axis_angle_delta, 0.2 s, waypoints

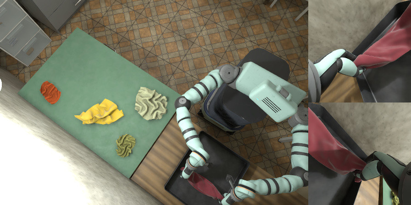R 749 -124 72, 0 0 -100, 100 -2 0, 0, tips 13 33 104, 14 46 105, 3 43 105. L 752 103 72, 0 0 -100, -100 2 0, 0, tips 16 -36 103, 19 -47 106, 5 -40 103. Base. Camera 755 -311 1245, -20 -15 -97, -55 83 -1

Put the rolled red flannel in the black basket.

right position: 0.6 0.0 -1.7; rotation: 0.05 0.11 -0.99 0.3; thumb: 0.2 2.2 -1.0; index: 0.3 -1.5 -0.6; middle: 0.1 -0.7 -0.4
left position: 0.6 0.0 -1.6; rotation: 0.08 -0.99 0.13 0.2; thumb: 0.0 -2.0 -1.0; index: -0.2 1.7 -0.9; middle: -0.1 0.4 -0.2
base: 0.0 0.0 0.0
